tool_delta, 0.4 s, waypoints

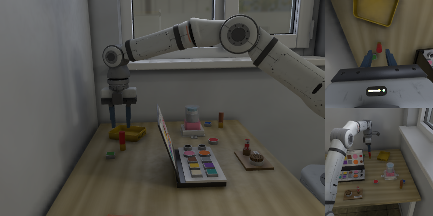R -144 283 883, 0 100 0, 100 0 0, 38. Base. Camera 377, -1 25 97, 100 2 0

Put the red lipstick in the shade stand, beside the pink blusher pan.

R498501536 B500500500
